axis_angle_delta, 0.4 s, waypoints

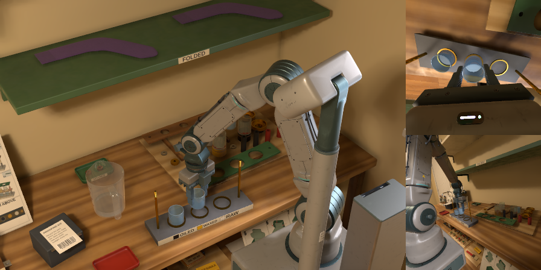R 386 198 89, 0 0 -100, 23 -97 0, 47. Base. Camera -764 872 1328, 68 -41 -60, -53 -85 -1

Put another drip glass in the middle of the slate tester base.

position: -0.3 -0.2 -0.7; gripper: 4.2
base: 0.0 0.0 0.0
